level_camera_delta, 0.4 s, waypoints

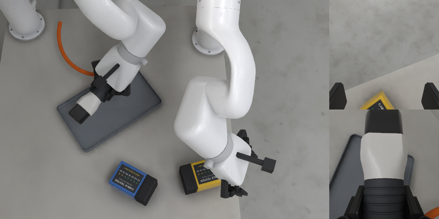R -186 992 483, -57 74 -34, -74 -29 61, 44. L 194 912 213, 55 82 -19, -34 1 -94, 89. Camera 1134, 0 92 39, 100 0 0

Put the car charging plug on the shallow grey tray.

R505545504493501489490 L500500500
